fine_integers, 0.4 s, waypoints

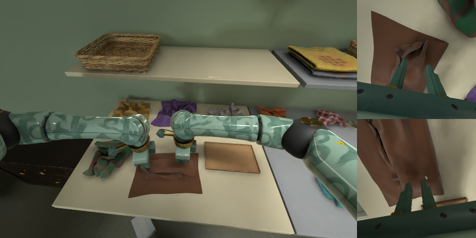R 418 18 884, 0 0 -100, 100 1 0, 19. L 394 159 890, 6 -2 -100, 98 21 5, 37. Base. Head 6 46. Camera 136 8 1406, 69 7 -72, 10 -100 0
41814,1787,88449,22067,22345,-27,1873,39378,15871,89032,19449,23932,363,3678,0,0,0,981,7999

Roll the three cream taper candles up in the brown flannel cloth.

42013,1807,88849,22066,22382,-20,1873,36645,18115,89532,15811,25693,811,4878,20,30,-2,985,8005
